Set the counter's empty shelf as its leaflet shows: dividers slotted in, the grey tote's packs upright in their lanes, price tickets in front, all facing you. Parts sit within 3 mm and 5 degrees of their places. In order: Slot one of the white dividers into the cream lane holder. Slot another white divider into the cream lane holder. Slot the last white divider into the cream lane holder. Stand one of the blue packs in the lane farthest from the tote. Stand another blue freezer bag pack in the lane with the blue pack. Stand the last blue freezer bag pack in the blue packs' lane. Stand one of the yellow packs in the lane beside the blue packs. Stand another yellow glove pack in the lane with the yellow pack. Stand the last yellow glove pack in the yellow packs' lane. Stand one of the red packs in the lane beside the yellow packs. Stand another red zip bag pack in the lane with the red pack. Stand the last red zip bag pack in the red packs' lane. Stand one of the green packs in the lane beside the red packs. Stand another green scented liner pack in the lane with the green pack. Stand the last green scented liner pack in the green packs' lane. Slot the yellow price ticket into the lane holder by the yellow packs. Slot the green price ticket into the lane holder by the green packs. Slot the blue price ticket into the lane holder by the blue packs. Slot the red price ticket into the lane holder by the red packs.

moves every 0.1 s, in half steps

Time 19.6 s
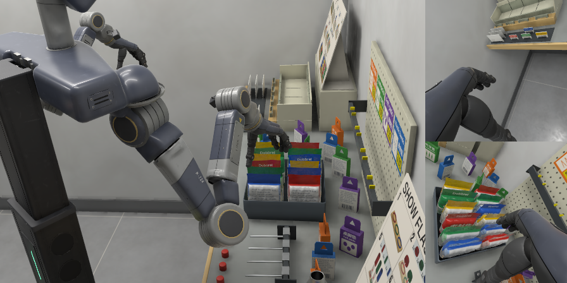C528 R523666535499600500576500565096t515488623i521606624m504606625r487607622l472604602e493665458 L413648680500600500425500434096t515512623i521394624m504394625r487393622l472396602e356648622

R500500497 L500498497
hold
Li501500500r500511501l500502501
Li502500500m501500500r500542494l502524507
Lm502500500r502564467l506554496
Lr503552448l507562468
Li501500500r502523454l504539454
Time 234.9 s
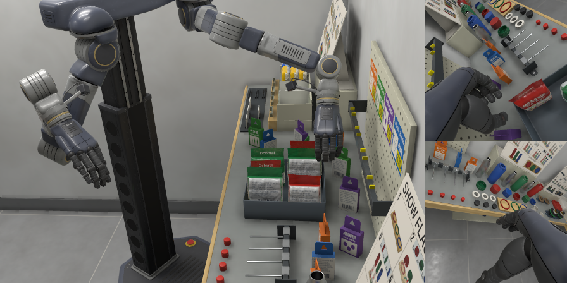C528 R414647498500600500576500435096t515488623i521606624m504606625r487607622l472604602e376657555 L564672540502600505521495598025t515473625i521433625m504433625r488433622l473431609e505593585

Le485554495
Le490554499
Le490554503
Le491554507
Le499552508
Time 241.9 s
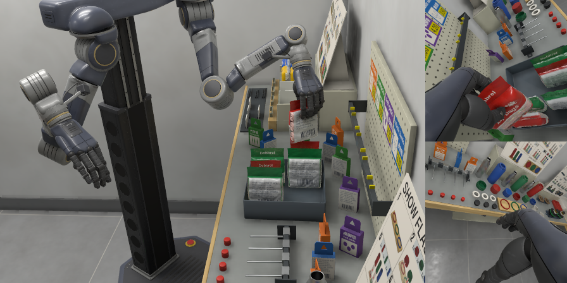C528 R414647498500600500576500435096t515488623i521606624m504606625r487607622l472604602e376657554 L558661583501600501487499599009t516464623i521439625m504440625r488443622l473442609e493646603

L516498607500476500500e522512518
L516500607500476500500e526510518
L518498607498474500500e531496505
L518498607498474498500e536458473
L516498605500476498500e548432457
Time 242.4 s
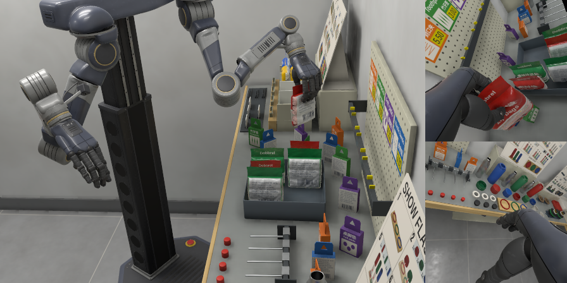C528 R415647498500600500576500435096t515488623i521606624m504606625r487607622l472604602e376657554 L564660615502600498461502592009t516464623i521439625m504440625r488443622l473442609e501644603

L514498603500476500500e561432470
L514498605500476500500e572440493
L516498607500476500500e577450511
L516500607500474498500e579460527
L516500605500474498500e576468539
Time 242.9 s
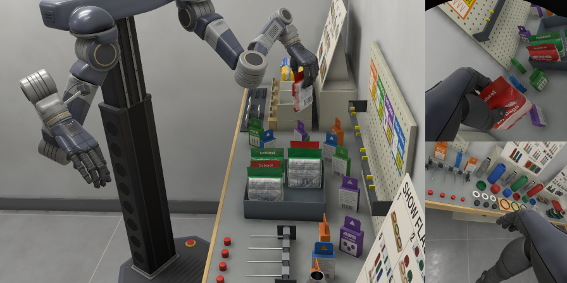C528 R415647498500600500576500435096t515488623i521606624m504606625r487607622l472604602e376657554 L568660644503600497440504580009t516464623i521439625m505440625r488443622l473442609e521629603

L516498605500476498500e575472549
L516498605500476498500e576462555
L516498605498474498500e578440557
L516498605498474498500e574428563
L514500605500476498500e565428570
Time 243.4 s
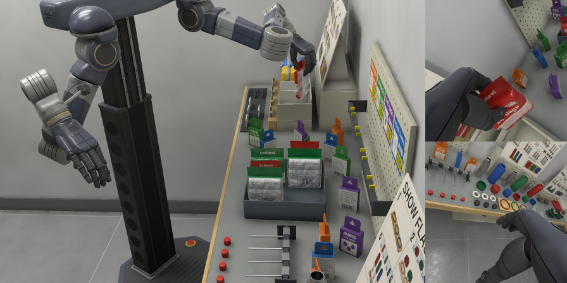C528 R415647498500600500576500435096t515488623i521606624m504606625r487607622l472604602e376657554 L573660673505600496422506563009t516463623i521439625m505440625r488443622l473442609e543615619

L514500605502476498500e554434577
L514498603502474498500t500492498e540458579
L514498603500474498500e530482582
L514498603500476498500e522496582
L513498599500476498500e515498577
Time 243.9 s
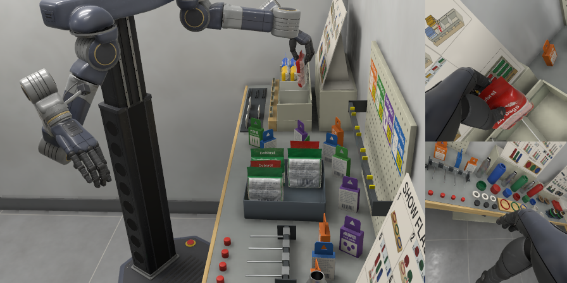C528 R415647498500600500576500435096t515488623i521606624m504606625r487607622l472604602e376657555 L578661702507600497410508543009t516463624i521439625m505440625r488443622l473442609e554605642

L510504583500478498500i500506498r500502499e510496559
L508510564502484496500l500501500
L506522538502490496500
L502532518i500505499
L499522506500498498500
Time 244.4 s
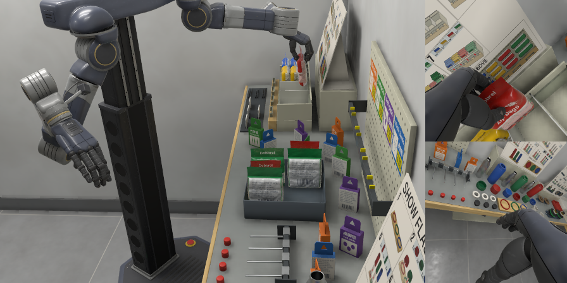C528 R415647498500600500576500435096t515488623i521606624m504606625r487607622l472604602e376657554 L580667715510600498406510532008t516463624i521439625m505440624r488444622l472443609e555607654

hold
Lt500491497
Li500506498m500503499
hold
hold
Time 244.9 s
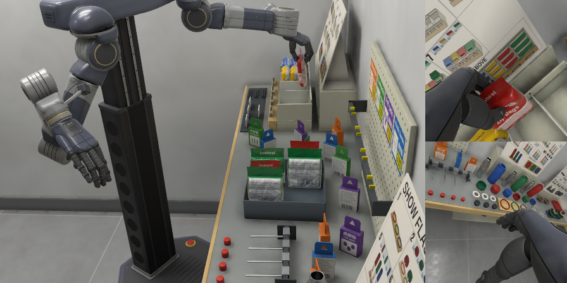C528 R415647498500600500576500435096t515488623i521606624m504606625r487607622l472604602e376657554 L580667715510599498406510532008t516463623i521440625m504441624r488444622l472443609e555608654

hold
L498498498
hold
hold
hold
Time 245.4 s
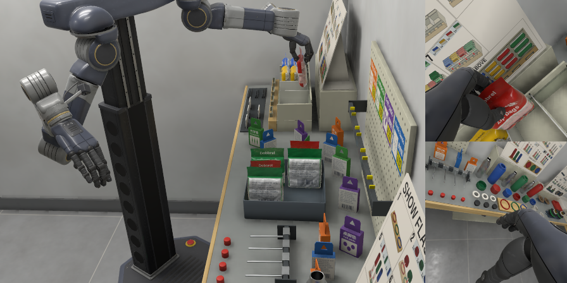C528 R415647498500600500576500435096t515488623i521606624m504606625r487607622l472604602e376657554 L580667714510599498406510532008t516463623i521440625m504441624r488444622l472443609e555608654

hold
hold
hold
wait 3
L496518500500500498500
L496542500e496518504
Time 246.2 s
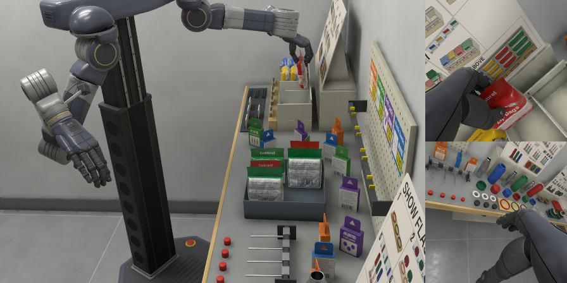C528 R415647498500600500576500435096t515488623i521606624m504606625r487607622l472604602e376657554 L580670714511599498406511532008t516463623i521440625m504441624r488444622l472443609e554609654

L498554502500498498500e496520502
L498556502e494524505
L498554500e494524505
L500548500
L500538500502500498500
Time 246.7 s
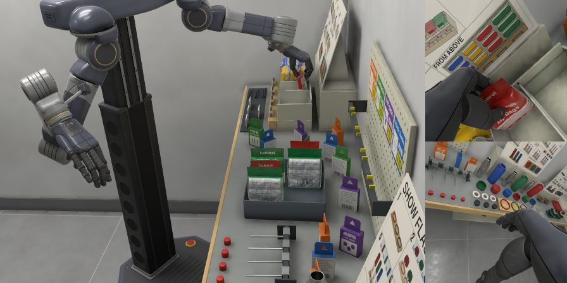C528 R415647498500600500576500435096t515488623i521606624m504606625r487607622l472604602e376657554 L580685715512599498406512531008t516463623i521440625m504441624r488444622l472443609e553615656

L498528500m500502500r500501500
L498516500t500495498i500503499m500501500r500499500l500498500
L498504500500500500500t499502500i500499500m500497500r500495500l500493500
Lt499507501i500496500m500495500r500492500
Lt499506501i500496500r500493500l500493500
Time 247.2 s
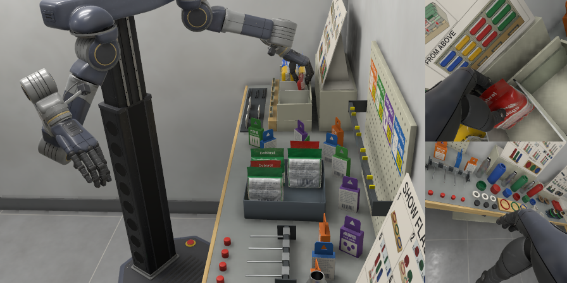C528 R415647498500600500576500435096t515488623i521606624m504606625r487607622l472604602e376657554 L580688714512599498406512531014t515467624i521438625m504438625r488439622l472438609e552618656

Lt500505500m499497500
Lt500505500i500496500m500496500r500496500l500495500
Lr500497500l500496500
Lt500502500
hold
Lt500504500i500497500m500496500r500496500l500496500
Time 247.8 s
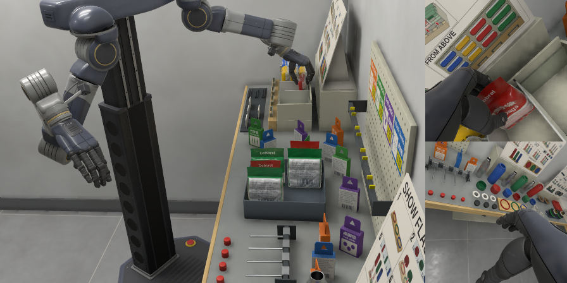C528 R415647498500600500576500435096t515488623i521606624m504606625r487607622l472604602e376657554 L580688714512599499406512531026t515474624i521432625m504433625r488433622l472431609e552618656

hold
Lt500503500
hold
L498494502
L500476502500500502500
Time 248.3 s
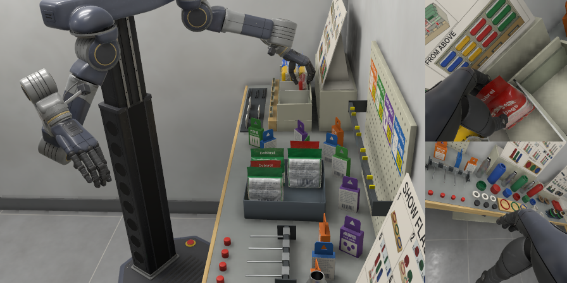C528 R415647498500600500576500435096t515488623i521606624m504606625r487607622l472604602e376657554 L580688714512599498406512531033t515477624i521430625m504429625r488429622l472427609e552618656

L500456500500500504500e507474491
L500440500501500506500e509466489
L500432500501500510500e509464485
L502436500501500514500
L506444499501500514500
